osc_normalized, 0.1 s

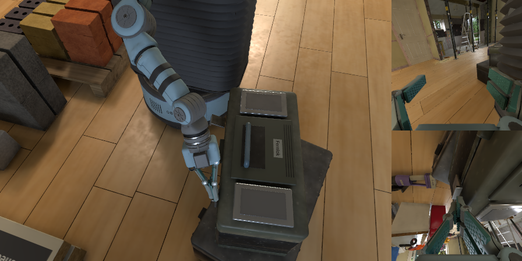R 325 -664 448, 39 -42 -82, 88 44 19, 0. L 252 288 498, 80 -59 -7, -59 -79 -17, 120. Camera 399 -924 1112, -22 53 -82, 94 34 -4

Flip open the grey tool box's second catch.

[0.002, 0.003, -0.039, -0.008, 0.008, 0.007, 1.00, 0.000, 0.000, 0.000, 0.000, 0.000, 0.000, -1.00]
